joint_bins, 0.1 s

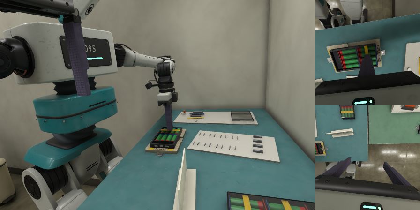R joints -14 131 28 113 -50 83 -145, 371 -310 298, 0 0 -100, 0 -100 0, 128. L joints 63 62 -80 134 -109 88 81, 310 229 40, 0 0 -100, -17 99 0, 0. Torso joints 319. Base. Camera 633 -452 329, -47 85 -23, 88 46 -10

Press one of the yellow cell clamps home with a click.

128 128 128 128 128 128 128 255 127 128 128 127 128 127 127 0 128 128 128 128
